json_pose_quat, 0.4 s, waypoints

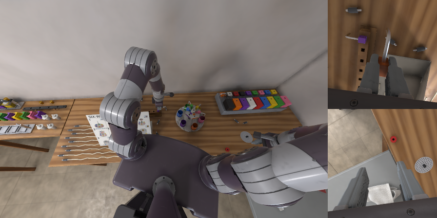R 235 -412 328, 0 0 -100, 100 8 0, 48. L 391 169 212, 0 1 -100, -94 -34 -1, 16. Base. Camera 5 18 922, 47 14 -87, 29 -96 0
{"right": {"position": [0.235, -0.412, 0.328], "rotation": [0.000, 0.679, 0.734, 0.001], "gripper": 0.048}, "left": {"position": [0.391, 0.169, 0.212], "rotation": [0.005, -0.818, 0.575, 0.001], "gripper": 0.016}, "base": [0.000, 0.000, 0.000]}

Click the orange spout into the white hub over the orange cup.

{"right": {"rotation": [0.000, 0.679, 0.734, 0.002]}, "left": {"position": [0.405, 0.070, 0.221], "rotation": [0.001, -0.656, 0.755, -0.001], "gripper": 0.000}}
